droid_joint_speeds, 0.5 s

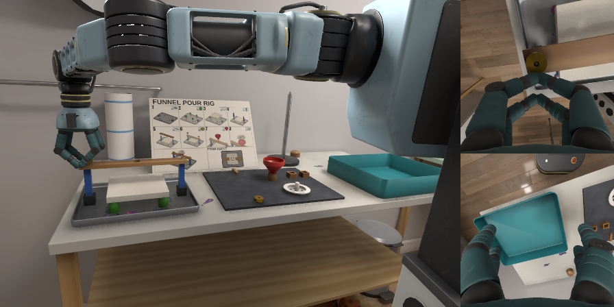R joints 109 53 -93 108 -75 98 145, 440 -207 290, 0 0 -100, 0 100 0, 112, tips 19 -66 131, 19 66 131, -19 66 131, -19 -66 131. L joints 95 107 -102 67 -89 83 -120, 230 721 132, 0 0 -100, 17 -99 0, 0, tips 19 5 124, 19 -2 124, -19 -5 126, -19 5 126. Torso joints 714. Base. Camera -390 389 338, 96 -4 -26, -3 -100 6

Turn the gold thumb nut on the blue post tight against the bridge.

[0.00, 0.00, 0.00, 0.00, 0.00, 0.00, 0.00, 0.00, 0.000, 0.000, 0.000, 0.000, 0.000, 0.000, 0.000, 0.000, 0.000, 0.000, 0.000, 0.000, 0.00, -0.01, 0.00, -0.02, 0.00, 0.01, -0.01, 1.00, -0.001, 0.024, 0.020, 0.000, -0.030, 0.036, 0.000, -0.031, 0.033, 0.000, 0.032, 0.033, 0.000, 0.000, 0.000, 0.000]
